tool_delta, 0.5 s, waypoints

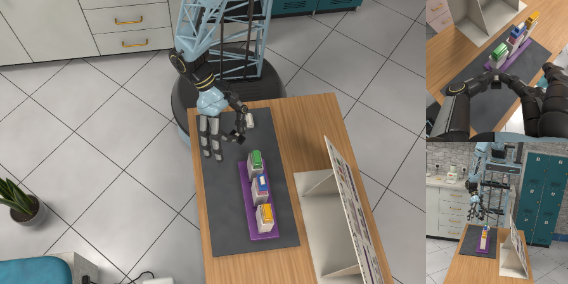R 59 1043 554, 47 77 -44, -68 -1 -74, 8, tips 0 -18 175, 30 100 173, 0 13 178, -30 101 174. Camera 1229, -1 89 45, 100 1 0

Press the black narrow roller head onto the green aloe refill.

R551501511472501533492t500507498i500495503m500491496r500494503
